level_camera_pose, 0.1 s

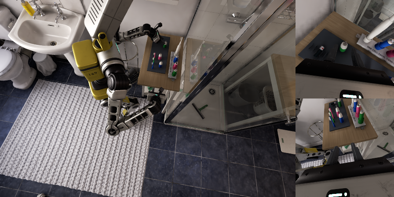R 109 838 393, 16 58 80, 98 0 -19, 39. L 179 885 893, 72 68 16, 22 0 -98, 42. Base. Camera 973, 5 93 37, 100 -5 0
R527709348516558580598500481039 L545721473572568516522500402042 B500500500

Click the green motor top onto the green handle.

L548728474572568516522500402042
